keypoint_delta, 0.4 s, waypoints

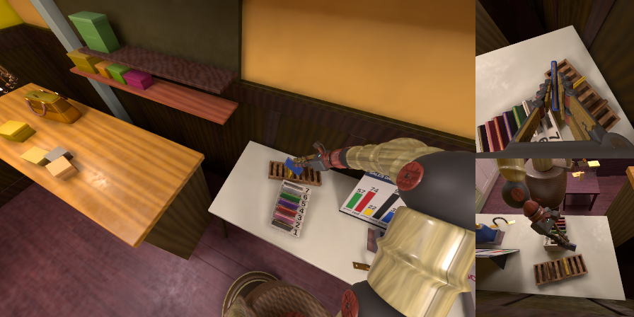R 305 730 500, -43 78 44, 71 0 70, 12. Camera 971, 0 81 59, 100 0 0

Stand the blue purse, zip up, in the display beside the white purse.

R519503475488505460468505464
